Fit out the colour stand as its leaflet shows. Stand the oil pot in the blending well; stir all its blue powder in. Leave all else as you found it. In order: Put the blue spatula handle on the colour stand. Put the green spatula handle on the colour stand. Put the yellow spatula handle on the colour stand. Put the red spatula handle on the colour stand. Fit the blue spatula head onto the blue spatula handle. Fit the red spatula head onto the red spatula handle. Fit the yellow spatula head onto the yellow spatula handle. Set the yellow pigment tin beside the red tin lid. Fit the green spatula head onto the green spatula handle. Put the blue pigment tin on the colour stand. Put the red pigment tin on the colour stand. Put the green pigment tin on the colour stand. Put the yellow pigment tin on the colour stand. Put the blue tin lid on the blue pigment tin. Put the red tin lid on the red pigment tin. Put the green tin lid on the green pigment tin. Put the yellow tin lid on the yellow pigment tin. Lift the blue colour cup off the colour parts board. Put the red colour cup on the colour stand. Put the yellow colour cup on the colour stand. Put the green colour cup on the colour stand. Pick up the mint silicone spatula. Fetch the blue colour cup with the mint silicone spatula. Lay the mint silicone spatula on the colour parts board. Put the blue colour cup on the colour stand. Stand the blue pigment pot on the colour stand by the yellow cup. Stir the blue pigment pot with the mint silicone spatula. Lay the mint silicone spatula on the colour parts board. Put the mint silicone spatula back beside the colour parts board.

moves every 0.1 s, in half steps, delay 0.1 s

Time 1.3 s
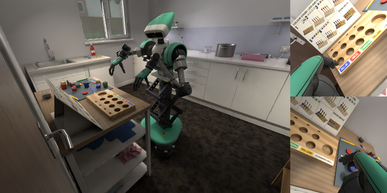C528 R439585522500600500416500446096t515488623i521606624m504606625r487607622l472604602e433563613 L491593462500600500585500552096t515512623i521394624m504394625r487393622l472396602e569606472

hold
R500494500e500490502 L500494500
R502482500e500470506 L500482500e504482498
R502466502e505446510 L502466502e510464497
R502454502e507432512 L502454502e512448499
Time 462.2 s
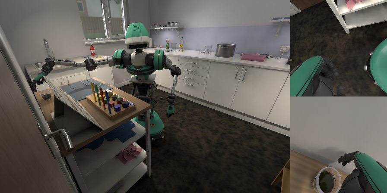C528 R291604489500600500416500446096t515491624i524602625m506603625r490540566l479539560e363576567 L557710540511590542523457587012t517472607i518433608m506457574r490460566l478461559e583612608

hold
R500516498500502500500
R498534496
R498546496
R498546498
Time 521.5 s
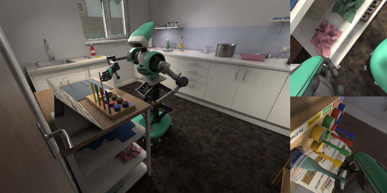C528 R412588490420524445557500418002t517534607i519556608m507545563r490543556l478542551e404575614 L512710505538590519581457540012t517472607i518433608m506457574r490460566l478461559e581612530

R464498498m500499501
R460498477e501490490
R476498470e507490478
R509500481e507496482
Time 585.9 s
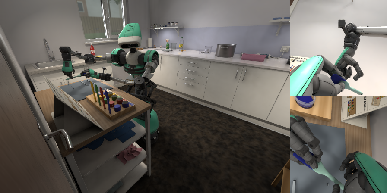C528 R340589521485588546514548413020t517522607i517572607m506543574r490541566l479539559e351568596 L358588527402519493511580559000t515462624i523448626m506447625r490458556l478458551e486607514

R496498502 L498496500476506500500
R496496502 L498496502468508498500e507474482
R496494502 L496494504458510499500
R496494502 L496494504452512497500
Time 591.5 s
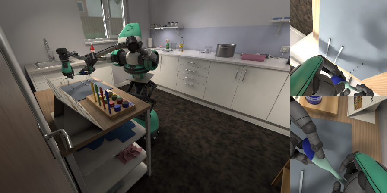C528 R336592529493585551521552417008t517530607i518564608m506543574r490540566l479539560e350569598 L355586528405532496480431431000t515462624i524448626m506447625r490458556l478458551e473527529

Rt501502500i501495500
Ri501495500
Rt500501500i500495500
Rt500503500i500495500
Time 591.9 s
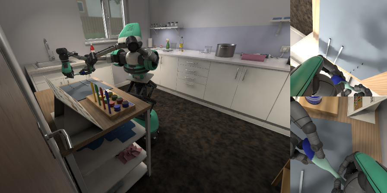C528 R336592529493585551521552417003t518533607i519558608m506543574r490540566l479539560e350569598 L355586528405532496480431431000t515462624i524448626m506447625r490458556l478458551e473527529

Rt500504500i501495500
Rt500500499i500498499
Rt500503497i501496496m500500498r500500498l500500498
Rt501507495i501493494m500500497r500500497l500500497
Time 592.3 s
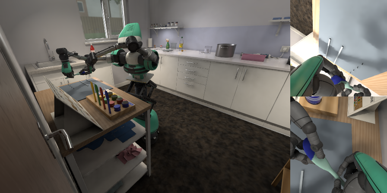C528 R336592529493585551521552417002t517533606i519556608m506543574r490540566l479539560e350569598 L355586528405532496480431431000t515462624i524448626m506448625r490458556l478458551e473527529

Rt501508496i502492495m500500497l501500497 Li498510496
Rt501508497i502491496m500500497r500500497l501500497
Rm500500497r500500497
Rt500508496m500500497l500500498
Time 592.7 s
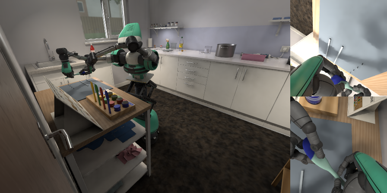C528 R336592529493586551521552417001t518534606i520556608m506543570r490540562l479539556e350569598 L355586528405532496480431431000t515462624i525449626m506448625r490458556l478458551e473527529

Rm500500497r500500497l500500498
hold
Rm500500497r500501497l500501498
hold
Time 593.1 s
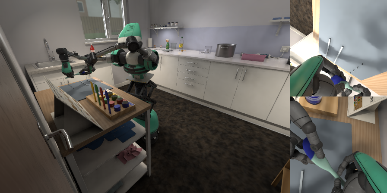C528 R336592529493585551521552417000t518534606i520556608m506543567r490540559l479540554e350569598 L355586528405532496480431431000t515462624i525449626m506448625r490458556l478458551e473527529

Rm500500497r500501498l500501498
Lt502482493i496509496
Rm500501498r500501498l500501498
hold
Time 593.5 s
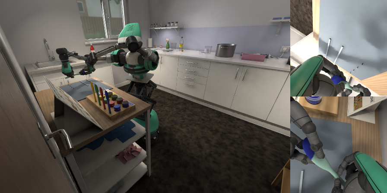C528 R336592529493585551521552417000t518534606i520556608m506544564r490541557l478541552e350569598 L355586528405532496480431431000t515462624i524448626m506448625r490458556l478458551e473527529

hold
Rt500504498i500496497
Rt500499500i500499500m500499501r500499501l500499501
Ri500501500
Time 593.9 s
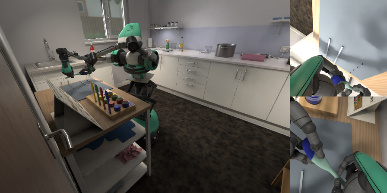C528 R336592529493585551521552417001t518534606i519556608m506544563r490541556l478541551e350569598 L355586528405532496480431431000t515462624i523448626m506448625r490458556l478458551e473527529

Rt500498500i500502500r500500501
Rt500498500i500502500
Rt500497500i500503500
Rt500496500i499506499m500500504r500500502l501500502
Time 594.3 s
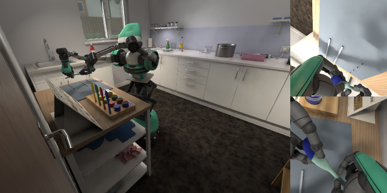C528 R336592529493585551521552417005t518531606i519559609m506543564r490541557l478540552e350569598 L355586528405532496480431431000t515462624i523448626m506448625r490458556l478458551e473527529

Rt500499500m500500506
Rm500500506r500499506l501499505
Ri499501500m500500506r500499504
Rl500499502
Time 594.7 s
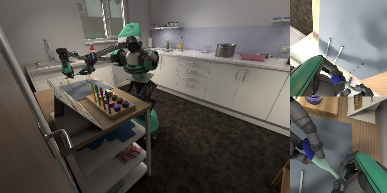C528 R336592529493585551521552417008t518530606i518564608m506543571r491540562l479539556e350569598 L355586528405532496480431431000t515462624i523448626m506448625r490458556l478458551e473527529

Rm500500503r500500502l500500502
R500502502r500500502
R500504502
R500504502r500500502l500500502
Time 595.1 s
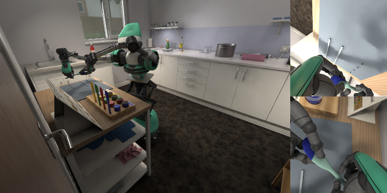C528 R336593529493585551521552417008t518530606i518564608m506543574r491540565l479539558e350569598 L355586528405532496480431431000t515462624i523448626m506448625r490458556l478458551e473527529

R500502502
hold
R502500502
hold
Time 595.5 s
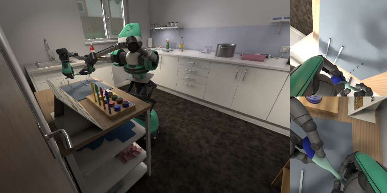C528 R336593529493585551521552417008t518530606i518564608m506543574r491540566l478539560e350569599 L355586528405532496480431431000t515462624i523448626m506448625r490458556l478458551e473527529

hold
hold
R500500502
R500502504t499503500i500497500
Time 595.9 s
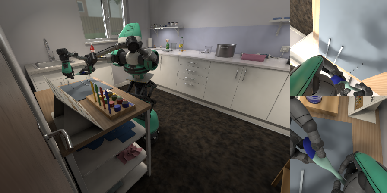C528 R336593529493585551521552417008t518530606i518564608m506543574r491540566l478539560e350570599 L355586528405532496480431431000t515462624i523448626m506448625r490458556l478458551e473527529

Rt499505500i500495500
Rt500505500
R500500500i500495500
Ri501495500
